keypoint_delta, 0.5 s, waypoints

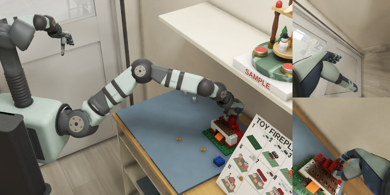R 292 945 1088, 0 100 1, 88 -1 47, 27, tips 13 18 104, 20 58 106, 5 58 105, -8 36 47. L -419 829 1498, 0 100 0, -28 0 -96, 81, tips 13 10 103, 18 -89 104, 3 -89 105, -11 -90 102. Base. Camera 1063, -3 61 80, 100 5 0

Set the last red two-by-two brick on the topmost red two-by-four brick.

R501504500495499497505499502t500496500i500504500m500504500r500500500 L501500500500500500500500500 B500500500
